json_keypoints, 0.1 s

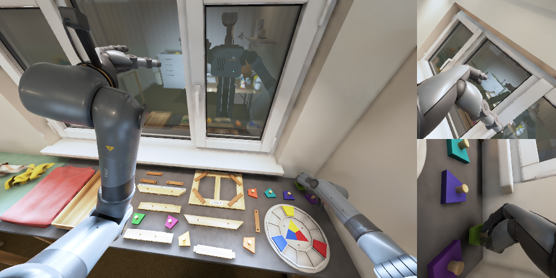R 610 -555 45, 38 -45 -81, 78 62 2, 7, tips 17 35 123, 25 59 124, 6 57 125, -13 40 60. L 544 183 704, 85 -52 -8, -52 -85 -10, 96, tips 17 13 122, 29 -106 123, 6 -107 125, -18 -107 121. Base. Camera 137 0 770, 78 1 -63, 1 -100 0
{"right": {"points": [564.5, -501.1, 141.9, 599.6, -563.2, 44.5, 620.6, -546.3, 45.1], "thumb": [17.3, 34.8, 123.2], "index": [24.6, 59.3, 123.6], "middle": [5.6, 57.2, 124.6], "ring": [-13.3, 40.4, 59.9]}, "left": {"points": [442.0, 244.8, 713.5, 514.2, 133.7, 698.8, 574.6, 232.1, 710.0], "thumb": [16.9, 12.7, 121.9], "index": [29.1, -106.1, 123.4], "middle": [5.6, -107.0, 124.6], "ring": [-18.0, -107.0, 121.0]}, "base": [0.0, 0.0, 0.000]}

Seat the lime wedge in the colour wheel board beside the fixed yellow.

{"right": {"points": [557.0, -495.8, 172.3, 595.8, -554.5, 74.6, 611.2, -541.7, 75.1], "thumb": [18.0, 45.4, 120.1], "index": [24.6, 54.8, 121.8], "middle": [5.6, 50.3, 121.2], "ring": [-13.2, 41.4, 57.3]}, "left": {"points": [441.3, 245.0, 713.6, 513.5, 133.9, 699.0, 573.9, 232.3, 710.3]}, "base": [-0.1, 0.0, 0.000]}
